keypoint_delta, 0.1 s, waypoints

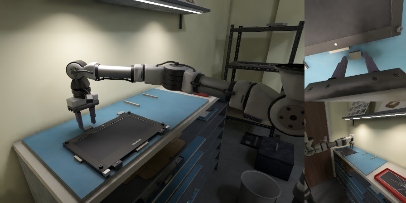R -280 334 625, 0 100 0, -62 0 -79, 46. Base. Camera 376, -1 36 93, 100 2 0

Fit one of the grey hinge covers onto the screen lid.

R500517500500501499500501500 B500500500
